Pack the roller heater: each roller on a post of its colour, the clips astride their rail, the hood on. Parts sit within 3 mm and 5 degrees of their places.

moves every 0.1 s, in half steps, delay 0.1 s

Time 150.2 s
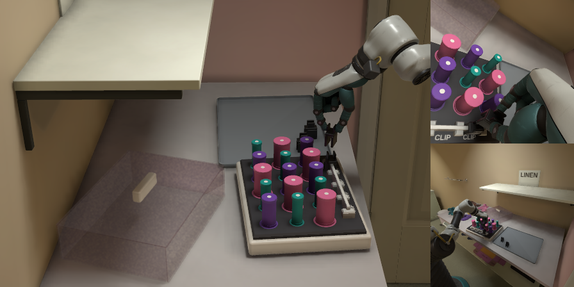C528 R557670573500600500405500531005t515532624i516560625m506545564r490542556l478542551e651639602

R505524429500460500500
R506522431500460500500
R506516434500462500500
R505516441500466500500
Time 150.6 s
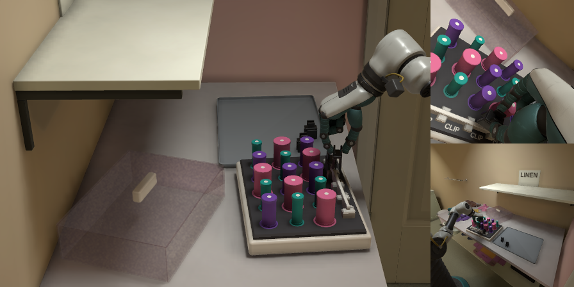C528 R558675559500600501400500502005t515532624i516560625m506545564r490542556l478542551e654645590

R503516453500472500500
R503510471498484499500
hold
R501498498
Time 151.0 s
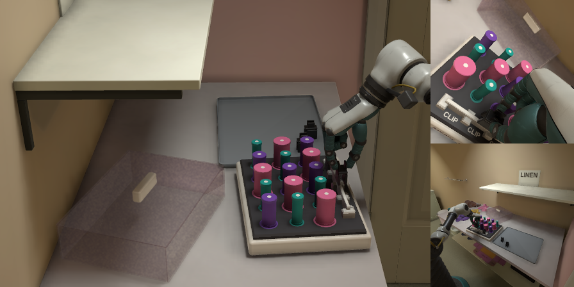C528 R559678553500600500401500489005t515532624i516560625m506545564r490542556l478542551e655646585

hold
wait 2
R501500498
hold
R500500500
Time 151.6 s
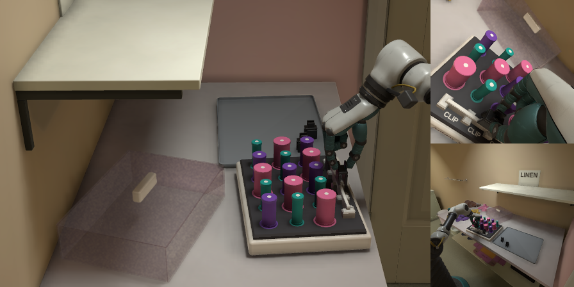C528 R559678553500600500401500489005t515532624i516560625m506545564r490542556l478542551e655646585

hold
R500498497
hold
R500500497502498501500t503512497m500500499r499501500
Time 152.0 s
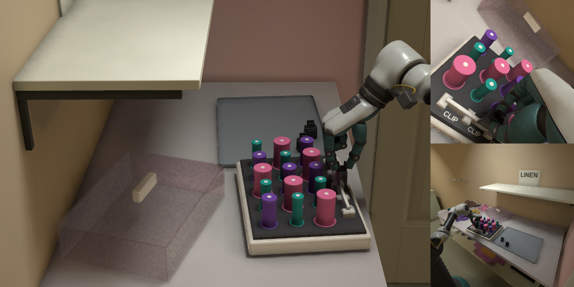C528 R559678553500600500401500489005t515532624i516560625m506545564r490542556l478542551e655646585

R500502497
R501508496500498500500
R501514498
R501518498
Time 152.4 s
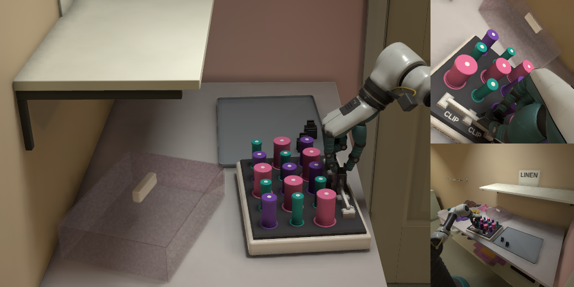C528 R559680552500600500401500488005t516533624i515560625m506545563r490543556l478542551e656646585

R501522498
R501522498
R501516498
R500510497t500506498i501494498
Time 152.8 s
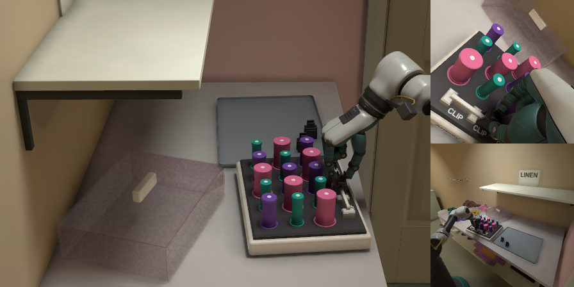C528 R559684553500600500401500488005t516533624i515560626m506545563r490543556l478542551e657646584

R500504497t499500500i500499500
Rt500498500i500502500
R501500498t501496500i500504500
Rt501495500i500506500m500500502r500499502l500499501
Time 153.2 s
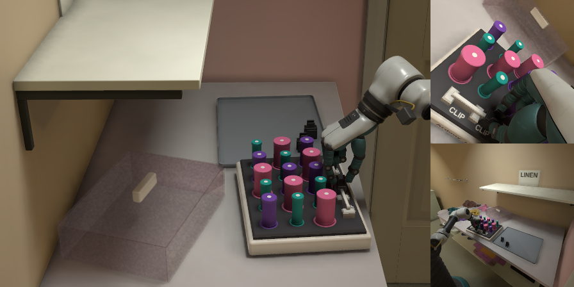C528 R559686553500600500401500488008t515530624i515562626m506545563r490543556l478542551e657646584

Rt500496500m500497504r501497503l501497503
Rm500499507r500498506l500499504
R500484500t499500500m500500504r500499504l501499503
R500460503500502500500m500500503r500500503l500501504
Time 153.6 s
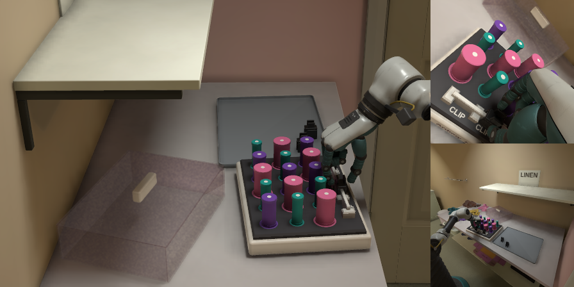C528 R559686553500600500401500488014t516526624i515568626m506543568r490540561l478540554e657646584

R500446513500508500500m500500502r500500502l501499504
R498450530500518500500m500500502r500500502l501499504
R497468550500526500500m500500502r500500502
R497482566500534500500m500500502r500500502l500500501
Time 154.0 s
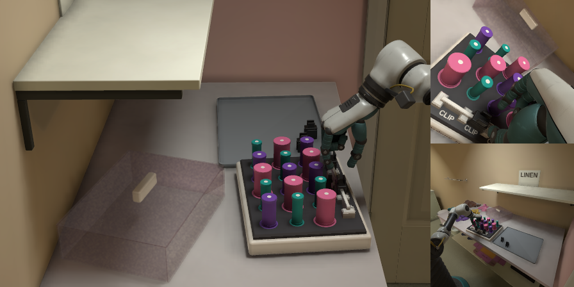C528 R558676557500600500400500497014t515527624i515568626m507543571r490540564l479539559e655644591

R498492571500538500500m500500502r500500502
R498496571502540501500m500500502
R498498571502538501500m500501502
R496498570500538500500
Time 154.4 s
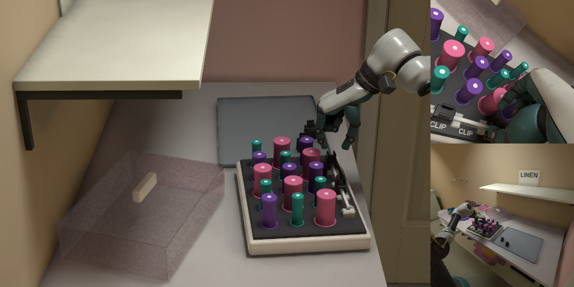C528 R558675573499600500403500524014t515527624i515568626m507543573r490540566l479539559e653638604

R495500571501540498500
R496504570501540498500
R498510571500538500500
R498514571502538501500
